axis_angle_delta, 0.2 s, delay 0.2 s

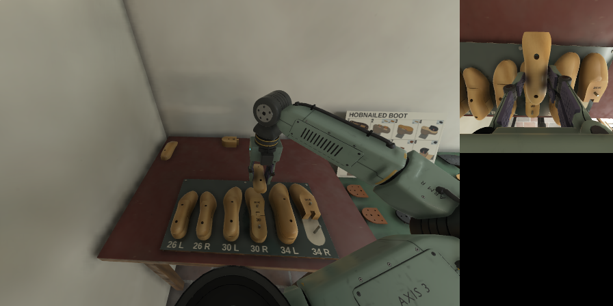R 595 -83 945, 1 0 -100, 2 -100 0, 42. Base. Camera 240 3 1351, 76 3 -65, 4 -100 0

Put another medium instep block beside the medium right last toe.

position: -10.5 0.9 -0.5; rotation: 0.39 0.92 0.00 0.8; gripper: 3.2
base: 0.0 0.0 0.0
